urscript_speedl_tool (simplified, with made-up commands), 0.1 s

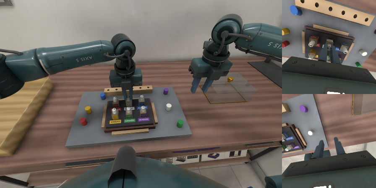R 219 317 340, 0 100 0, 100 0 10, 34. L -53 368 350, 0 100 0, 100 0 10, 12. Base. Camera 475, 0 71 70, 100 0 0

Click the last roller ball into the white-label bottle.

right: speedl(in_tool([0.000, 0.000, 0.000, 0.00, 0.00, 0.00]), a=5)
right: rq_move(176)
left: speedl(in_tool([0.000, 0.000, 0.000, 0.00, 0.00, 0.00]), a=5)
left: rq_move(255)
set_base([0.000, 0.000, 0.00])
